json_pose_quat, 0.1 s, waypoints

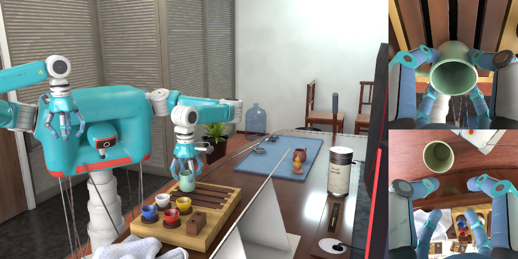R 310 -137 280, -1 0 -100, 24 97 0, 51, tips 0 -32 123, 32 0 123, 0 32 123, -32 0 123. L 425 223 101, -1 0 -100, 100 -9 -1, 48, tips 0 31 123, 31 0 123, 0 -31 123, -31 0 123. Base. Camera 1416 -214 564, -87 41 -26, 44 90 -3
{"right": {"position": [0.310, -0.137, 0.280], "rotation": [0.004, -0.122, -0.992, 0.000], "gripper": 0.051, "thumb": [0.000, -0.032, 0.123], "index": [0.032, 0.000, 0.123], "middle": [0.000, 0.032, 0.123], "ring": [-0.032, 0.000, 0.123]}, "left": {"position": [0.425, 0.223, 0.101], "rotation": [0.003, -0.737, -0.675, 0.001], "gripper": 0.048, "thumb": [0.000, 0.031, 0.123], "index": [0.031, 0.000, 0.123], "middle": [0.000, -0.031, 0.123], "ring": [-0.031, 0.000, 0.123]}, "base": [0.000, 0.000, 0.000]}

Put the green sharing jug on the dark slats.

{"right": {"position": [0.311, -0.137, 0.280], "rotation": [0.004, -0.119, -0.993, 0.000], "gripper": 0.050}, "left": {"position": [0.426, 0.224, 0.096], "rotation": [0.004, -0.740, -0.673, -0.001], "gripper": 0.033, "thumb": [0.000, 0.017, 0.118], "index": [0.012, 0.000, 0.116], "middle": [0.000, -0.011, 0.115], "ring": [-0.011, 0.000, 0.116]}}
